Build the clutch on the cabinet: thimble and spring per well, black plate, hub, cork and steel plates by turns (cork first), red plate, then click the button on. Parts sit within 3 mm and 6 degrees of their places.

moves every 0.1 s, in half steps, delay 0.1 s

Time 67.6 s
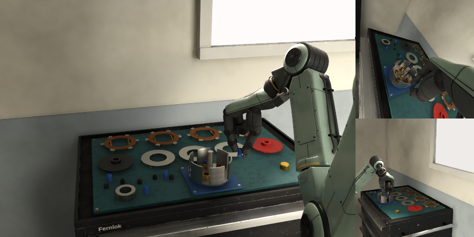C521 R535593441499600503419498558000t519542649i522568651m508553580r487550572e562593361

R421482480496484502500
R440508485494486498500
R466522494494490498500
R489524498494494498500
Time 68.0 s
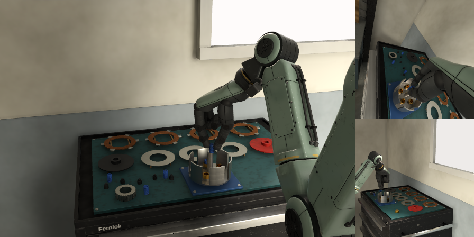C521 R518590437499600501412499548000t519542649i522568651m508553580r487550572e557592365

R500518500
R500508500
R500502500
hold
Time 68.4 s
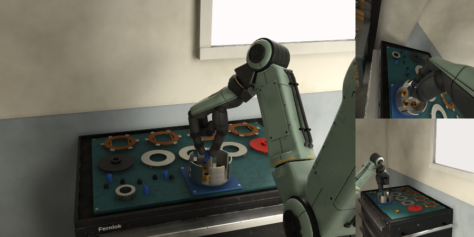C521 R516593436500600498411501545000t519542649i522568651m508553580r487550572e556592364

hold
hold
hold
R500516500
R500532500
